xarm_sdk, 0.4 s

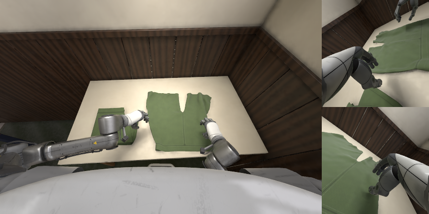R 388 -256 102, 34 0 -94, 94 0 34, 45, tips 14 20 134, 25 81 135, 7 82 135, -11 82 131. L 410 118 123, 10 -10 -99, -70 70 -14, 45, tips 14 -20 134, 25 -81 135, 7 -81 136, -12 -82 132. Base. Camera 121 1 763, 54 0 -84, 1 -100 0
right.set_servo_cartesian([388.1, -255.6, 101.7, 160.0, 0.2, 90.0])
right.set_gripper_position(370)
right.move_thumb(13.6, 20.0, 133.8)
right.move_index(24.8, 81.0, 135.3)
right.move_middle(6.9, 81.7, 134.8)
right.move_ring(-11.4, 81.7, 130.9)
left.set_servo_cartesian([409.8, 118.5, 122.9, -172.0, 0.2, -134.7])
left.set_gripper_position(371)
left.move_thumb(13.5, -19.8, 134.0)
left.move_index(25.1, -81.2, 135.2)
left.move_middle(6.5, -81.2, 135.6)
left.move_ring(-11.8, -82.3, 131.7)
base.move(0.0, 0.0, 0.0)

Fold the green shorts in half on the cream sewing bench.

right.set_servo_cartesian([416.6, -255.7, 105.0, 162.4, 0.7, 92.3])
right.set_gripper_position(369)
right.move_thumb(13.6, 19.3, 133.9)
right.move_index(24.8, 81.5, 135.1)
left.set_servo_cartesian([399.8, 109.7, 121.6, -172.0, 0.1, -138.4])
left.set_gripper_position(440)
left.move_thumb(12.5, -15.8, 134.0)
left.move_index(25.1, -85.2, 135.2)
left.move_middle(6.5, -86.2, 135.6)
left.move_ring(-11.8, -86.3, 131.7)
